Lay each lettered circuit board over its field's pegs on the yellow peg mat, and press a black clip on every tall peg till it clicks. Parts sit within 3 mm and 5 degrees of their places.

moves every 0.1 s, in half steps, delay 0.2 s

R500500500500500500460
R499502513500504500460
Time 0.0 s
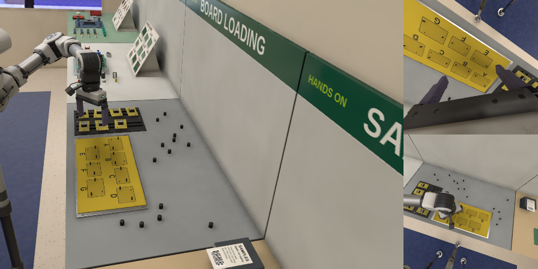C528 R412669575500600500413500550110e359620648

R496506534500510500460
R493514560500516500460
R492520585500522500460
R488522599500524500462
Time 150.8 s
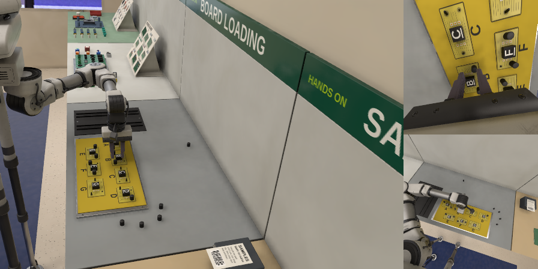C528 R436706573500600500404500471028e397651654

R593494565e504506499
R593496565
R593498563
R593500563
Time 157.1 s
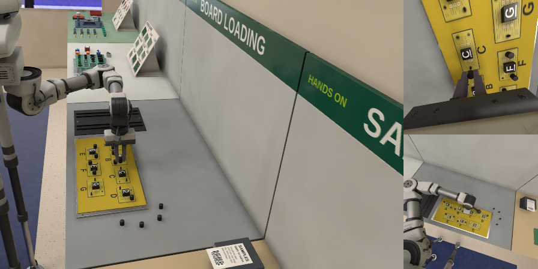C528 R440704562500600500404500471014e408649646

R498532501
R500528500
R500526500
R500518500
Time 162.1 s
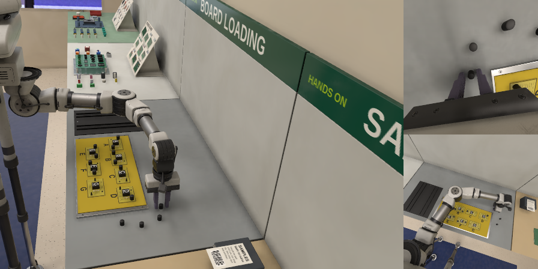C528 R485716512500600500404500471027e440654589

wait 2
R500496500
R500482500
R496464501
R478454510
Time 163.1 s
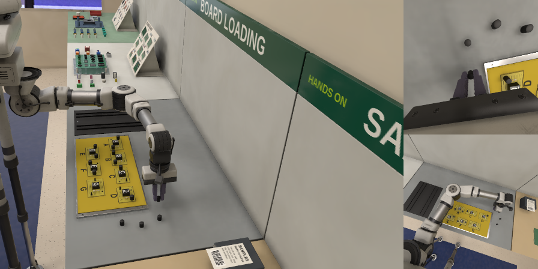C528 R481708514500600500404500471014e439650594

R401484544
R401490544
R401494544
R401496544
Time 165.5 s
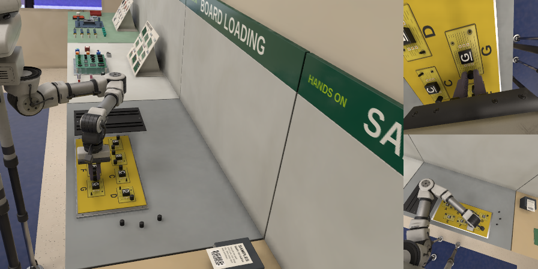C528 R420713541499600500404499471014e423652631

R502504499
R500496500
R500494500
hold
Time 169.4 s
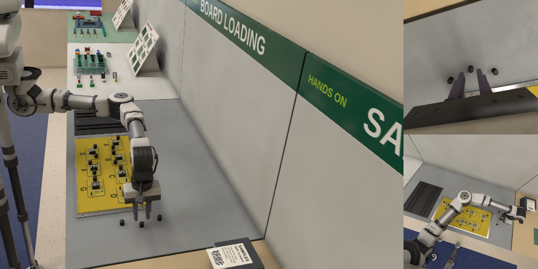C528 R471710487500600500404500472028e440650572

R500516500
hold
hold
hold
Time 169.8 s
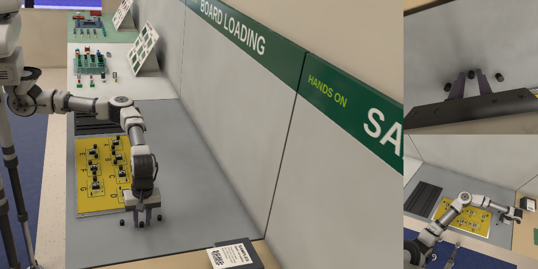C528 R471716487500600500404500472028e440653572

R500500500500500500472
hold
hold
hold
hold
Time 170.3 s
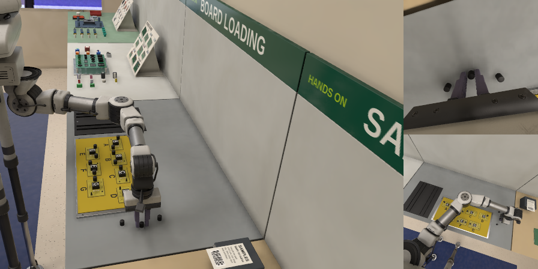C528 R471716487500600500404500472014e440653572

hold
R500490500
R500474500
R494458513
R487450533
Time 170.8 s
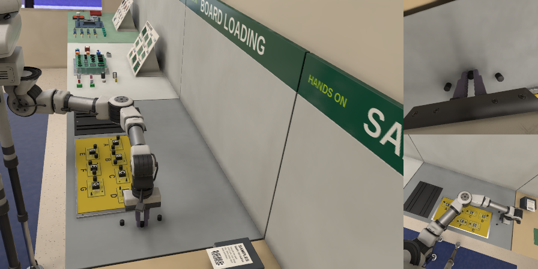C528 R471715487500600500404500472014e440653572

R477452558
R469462580e496486589
R463472595e491492600
R459482601
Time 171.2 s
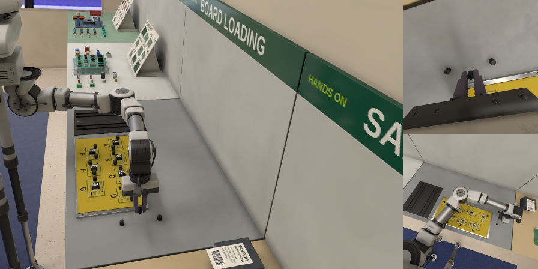C528 R468706495501600500404501472014e440648579

R459488601
R459494601
R459498601
R458502604
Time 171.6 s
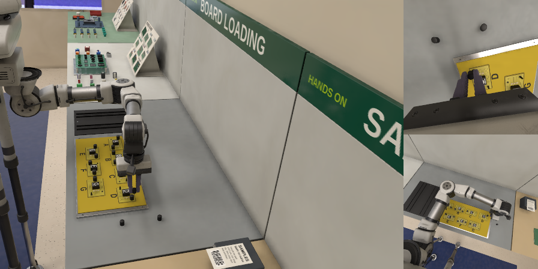C528 R460702515501600500404501472014e437647600

R462506596501498502500
R467508583
R475512563e465512560
R482514543e476512537
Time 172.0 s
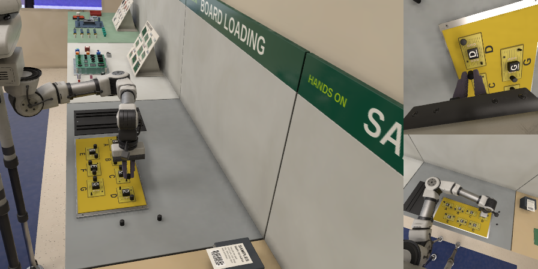C528 R452702535500600500404500471014e429646621

R490512523e487510518
hold
hold
hold
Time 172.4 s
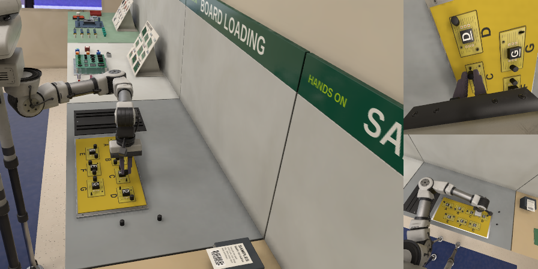C528 R448705543500600500404500471014e423649630

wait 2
R503516501
R503532501
R503538501
R500532500
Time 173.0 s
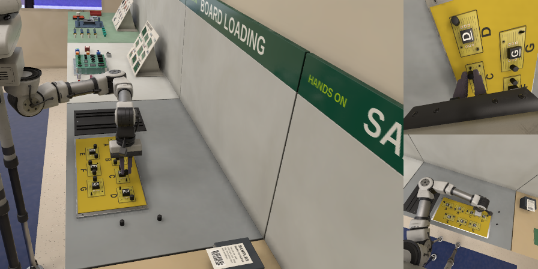C528 R449705543500600500404500471014e423649630

R500528500
R500526500
R500518500
R500514500
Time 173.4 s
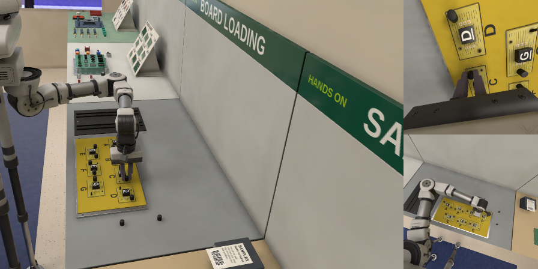C528 R449712543500600500404500471014e423652630

R500506500
R500498500
R500496500
hold
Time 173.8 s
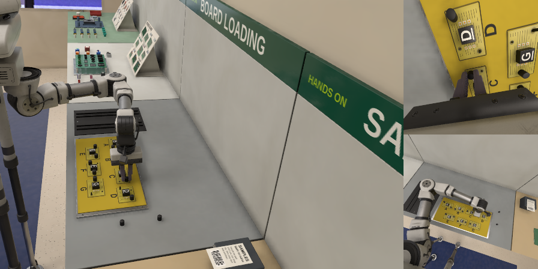C528 R449713543500600500404500471014e423653630

hold
R500496500502500499513
hold
hold
hold
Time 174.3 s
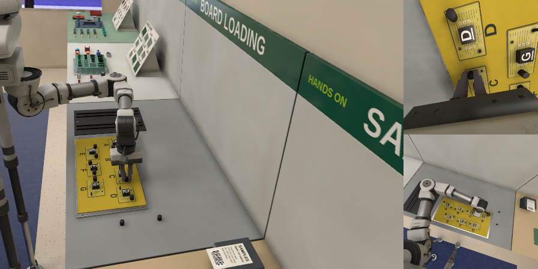C528 R449713543500600501404500471014e424652630

hold
hold
R500490500
R500474500
R510464488
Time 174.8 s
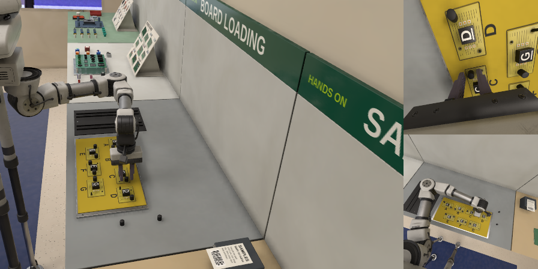C528 R449712543500600501404500471027e424652630

R526468467
R544478442
R556486427
R559490420
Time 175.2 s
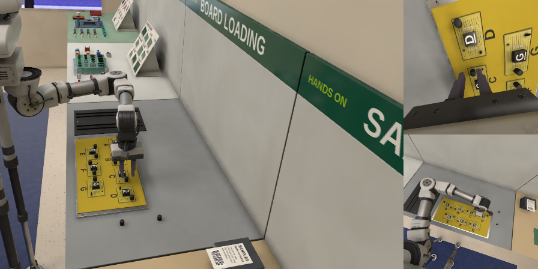C528 R451706541500600501404500471027e426649627

R561496419
R563498418
R563502418
R563504418e524510405
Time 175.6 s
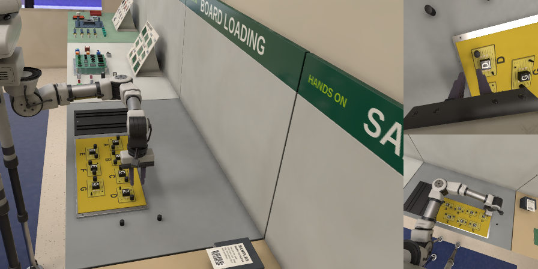C528 R463704525500600501404500471027e434647610

R563508418
R559512424
R550514436
R539516451
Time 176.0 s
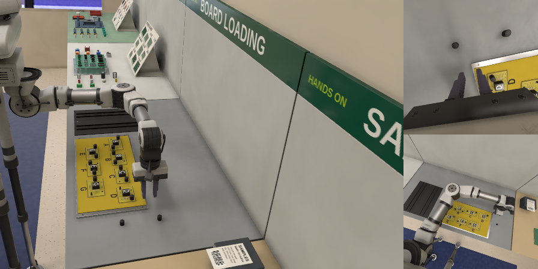C528 R476705508499600501404500471027e439648590

R527518469
R514514482
R506508493
hold
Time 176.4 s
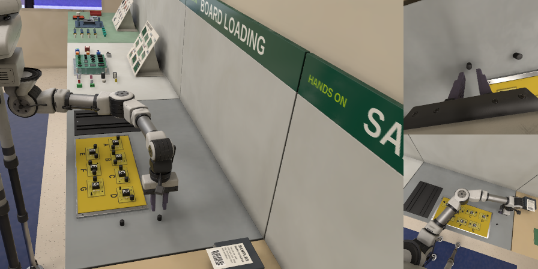C528 R484708498500600501404500471027e440650576

hold
hold
hold
R500518500
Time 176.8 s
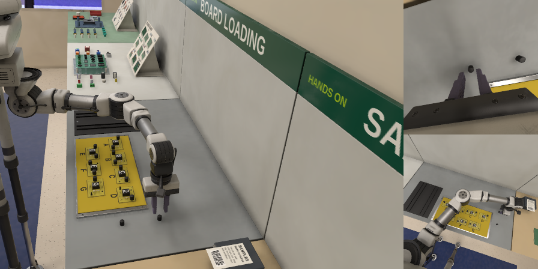C528 R485709497500600501404501471027e440650575

R502534499
R502540499
R500530500
R500516500
hold
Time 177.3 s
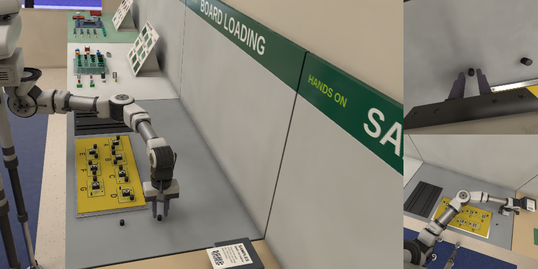C528 R485714497500600501404500471027e440653575

R500500500
hold
R500500500500500500473
hold
hold
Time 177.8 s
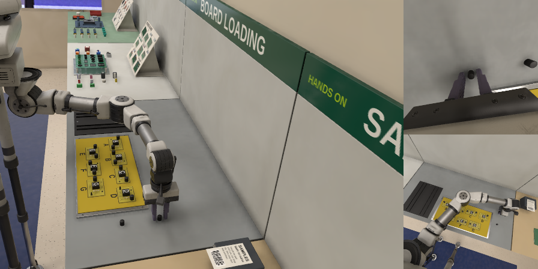C528 R485716497500600501404501471027e440654575

hold
hold
hold
hold
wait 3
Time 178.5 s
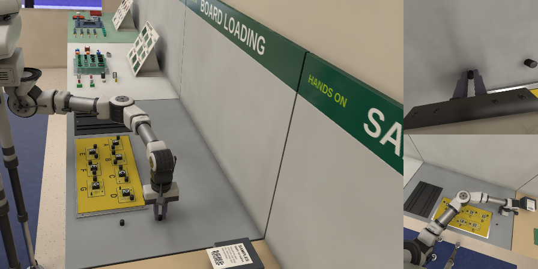C528 R485716497500600501404500471014e440654575

R500496500
R500482500
R496464501
R480452516
R462448534
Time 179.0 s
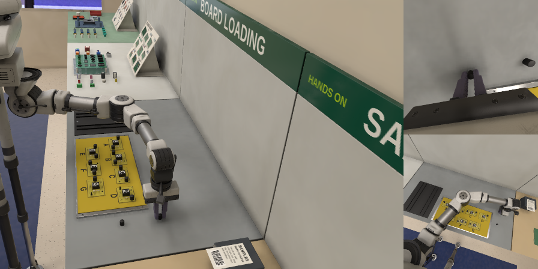C528 R485714497500600501404501471014e440653575

R439454553498500501500
R424466565
R414478573
R413488574
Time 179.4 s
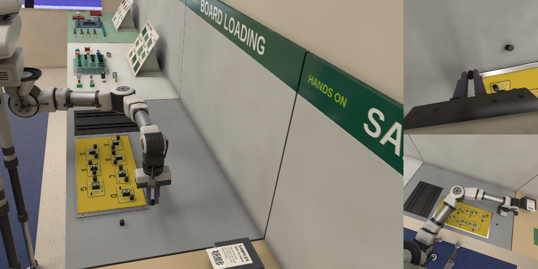C528 R476704504501600500404501471014e440648585

R411494575e477504590
R413500574
R422506566
R435510555
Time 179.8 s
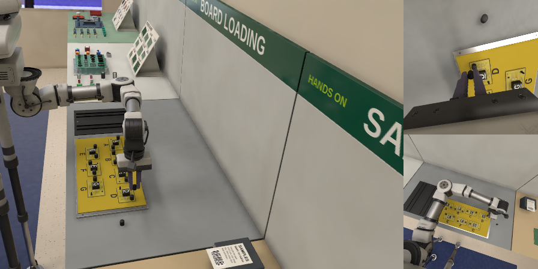C528 R458702519501600500404501471014e436647605

R454514537
R471514524
R485510512
hold
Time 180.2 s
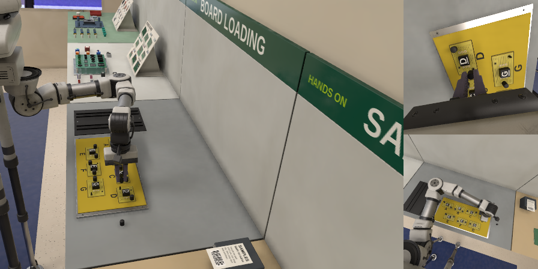C528 R446704529500600500404500471014e431648618

hold
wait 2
R500516500
R501532502
R501536502
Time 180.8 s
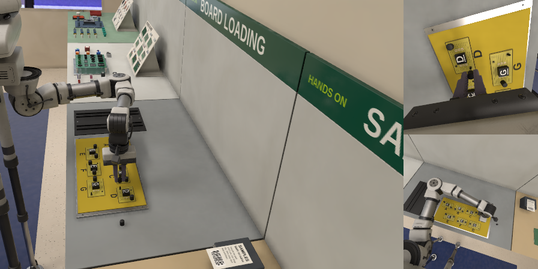C528 R445705530500600500404500471014e430648619

R500530500
R500528500
R500528500
R500518500
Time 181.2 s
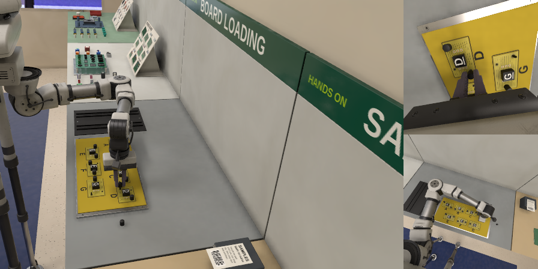C528 R445711530500600500404500471014e430651619

hold
R500504500
R500496500
R500494500
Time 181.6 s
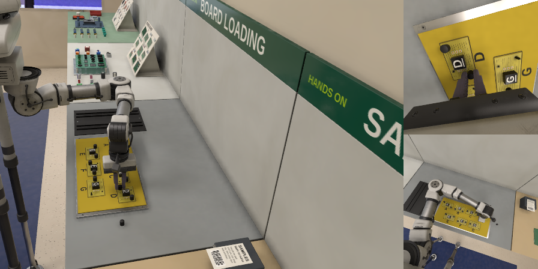C528 R445713530500600500404500471014e430652619

hold
hold
R500494500497500499513
hold
R500494500500500500500
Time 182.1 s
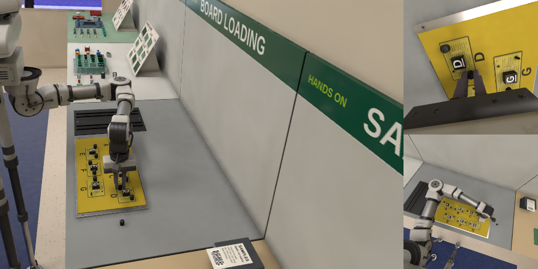C528 R445713530500600500404500471014e430652619

hold
hold
hold
R498490501
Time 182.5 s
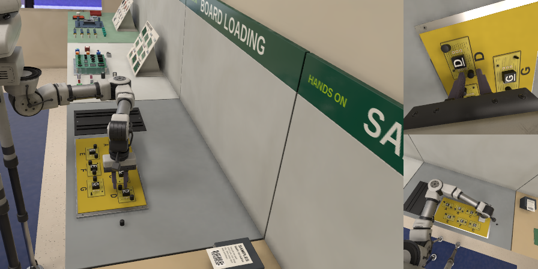C528 R445712530500600499404500471027e430652620

R498474501
R504464483
R511468451
R518478418
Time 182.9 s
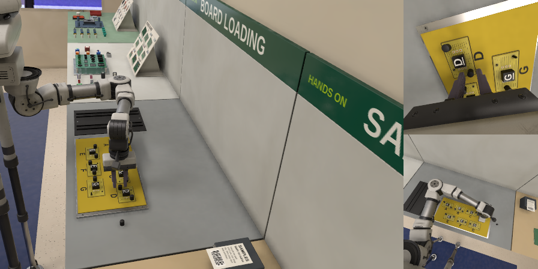C528 R445710530500600499404500471027e430651620

R523486397e538498398
R526494388
R524502384
R523508393
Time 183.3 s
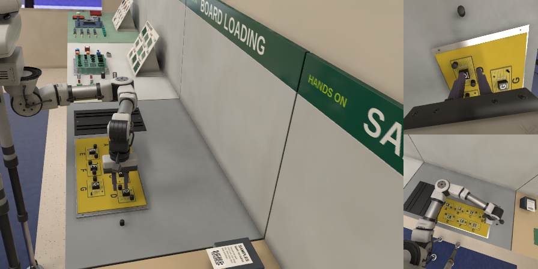C528 R449705516500600500404500471027e436648606

R520512407
R516516430
R511518455
R506516476
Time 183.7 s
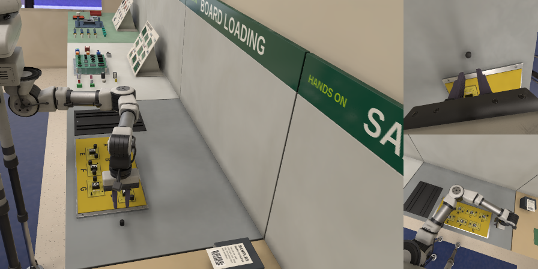C528 R453706494500600500404500471027e440648584

R503508490
hold
hold
hold
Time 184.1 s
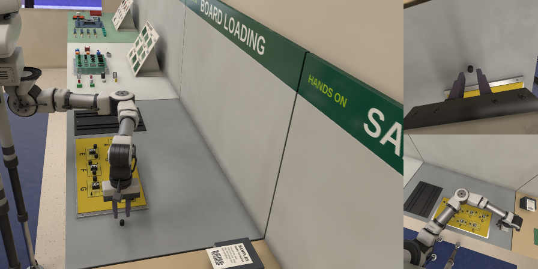C528 R455709488500600500404500471027e440650577

hold
R502520499
R502536499
R500540500500502500500
R500530500
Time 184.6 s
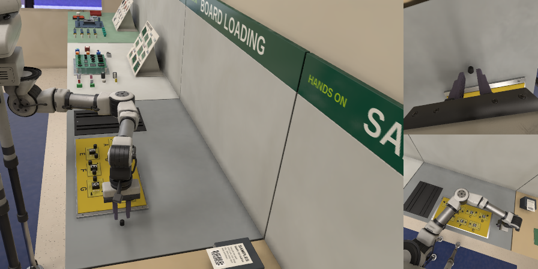C528 R455711488500600500404500471027e440650577

R500516500
hold
hold
R500500500500500500473
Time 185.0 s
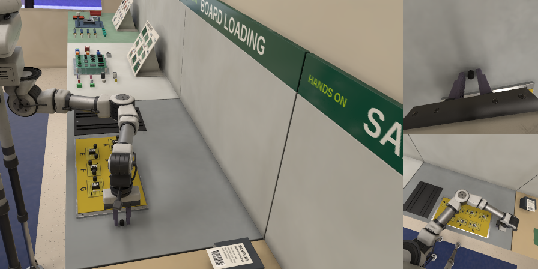C528 R455716488500600500404500472027e440653577

hold
hold
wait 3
R500498500
R500484500
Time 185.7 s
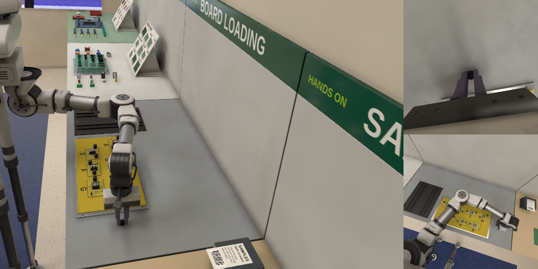C528 R455716488500600500404500472014e440653577

R497466503
R486452514
R470448528
R451456546
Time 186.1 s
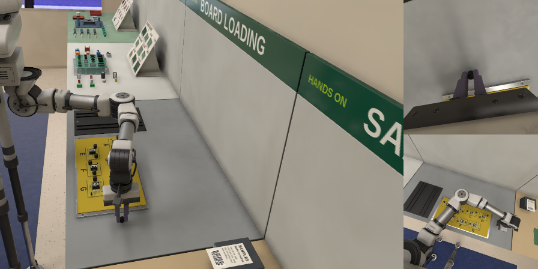C528 R455712488500600500404500472014e440652577

R437466560e494488564
R429478568e492496569
R426486571
R426494571
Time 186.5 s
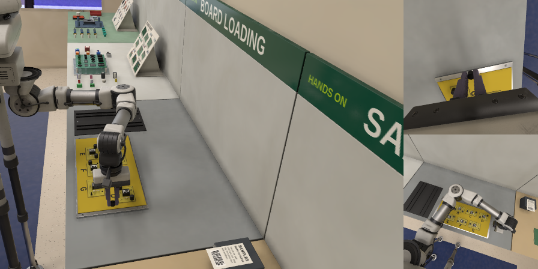C528 R444703498501600499404501472014e440647587

R428500568
R435506561
R445510553
R460512536
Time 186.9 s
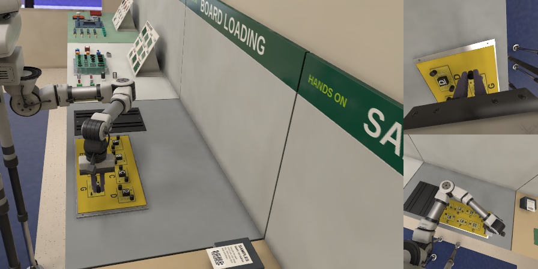C528 R429702512501600499404501472014e437646601

R476512522
R489508511
R497504503
hold
